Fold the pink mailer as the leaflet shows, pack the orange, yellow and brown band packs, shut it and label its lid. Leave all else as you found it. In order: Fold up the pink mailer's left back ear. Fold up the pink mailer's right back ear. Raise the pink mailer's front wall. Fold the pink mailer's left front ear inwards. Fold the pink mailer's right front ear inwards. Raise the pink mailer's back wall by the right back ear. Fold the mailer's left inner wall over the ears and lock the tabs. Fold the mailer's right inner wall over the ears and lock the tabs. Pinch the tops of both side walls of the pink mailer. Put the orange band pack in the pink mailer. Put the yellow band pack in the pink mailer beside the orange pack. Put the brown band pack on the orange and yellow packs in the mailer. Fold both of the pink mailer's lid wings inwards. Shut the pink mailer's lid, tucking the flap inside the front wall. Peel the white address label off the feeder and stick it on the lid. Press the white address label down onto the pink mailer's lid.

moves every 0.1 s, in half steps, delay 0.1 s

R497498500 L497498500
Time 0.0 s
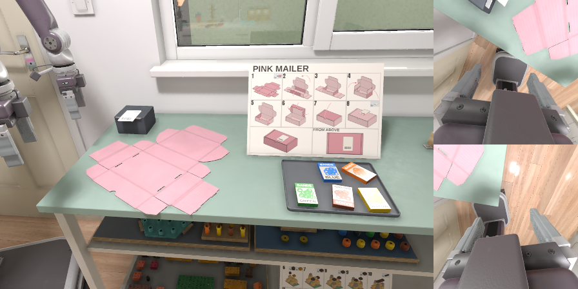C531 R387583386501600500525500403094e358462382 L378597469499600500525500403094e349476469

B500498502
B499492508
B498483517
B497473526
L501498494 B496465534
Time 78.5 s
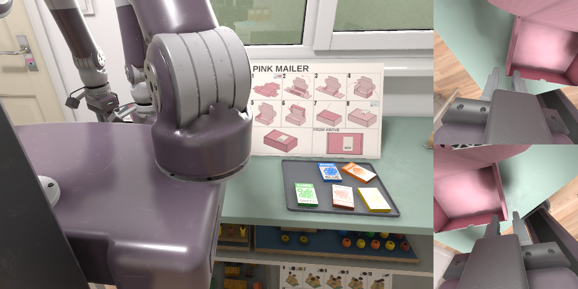C531 R456603406500600500576500436028e466479387 L415604439501600500577500436028e409483410

L497498497e500502500
R499498498 Le500502500
hold
hold
hold
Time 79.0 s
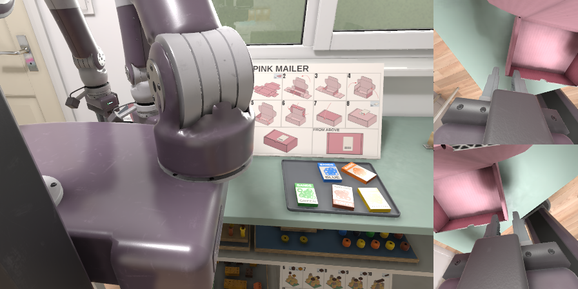C531 R456603406500600500576500436028e466479387 L415604439501600500577500436028e410483410

R505500496500500500519
R518504488500496500500 L496496501
R531510477500492500520 L489492506
R542512473500490500500 L488490507
R548510474500488500500 L488490507
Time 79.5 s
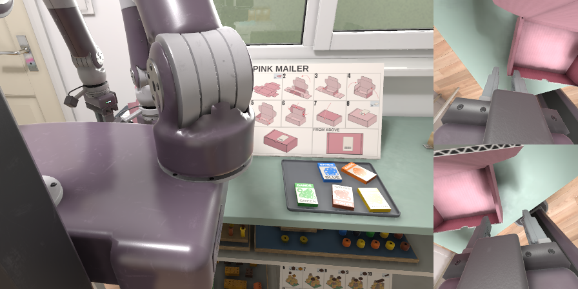C531 R461605403500600500579500439065e467479388 L413604440501600500577499436028e409483410

R551508474500482500500 L486490509
R555506476500476500500 L486492509
R560506479500474500500e546504512 L488492507
R564506484500474500500e550504513 L488490507
R568504485500474500500e557504513 L488490507
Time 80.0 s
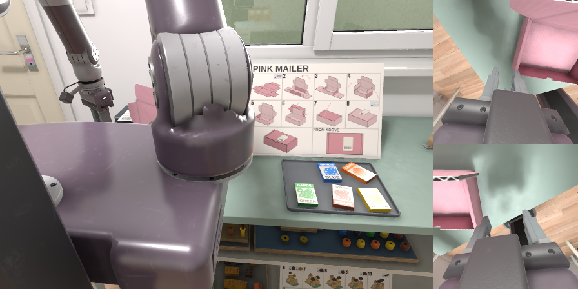C531 R476607397500600500589500455065e477480391 L409602443501600500577499436028e406482410

R571504489500472500500e564506512 L488492507
R577506494500472500500e571506511 L488492507
R581506495499472498500e574508509 L486492509
R587506499502472499500e581506504 L486490509
R591504503502472499500e586506497 L488490507
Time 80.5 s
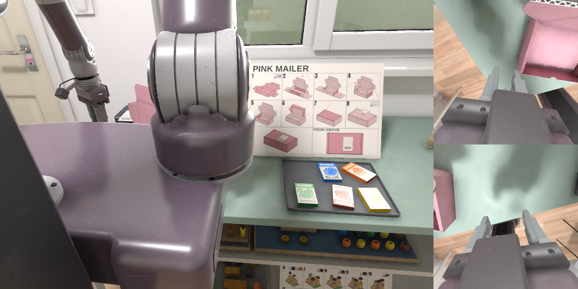C531 R496609395499600500598501480065e495482394 L406600445501600500577499436028e404482410

R593504506500472500500e586506492 L488492507
R599504510499472498500e585508487 L488492507
R604504513500472497500 L486492509
R606504516502472499500 L485492507500498500500
R608502518500472500500e570514471 L487492506e494502502
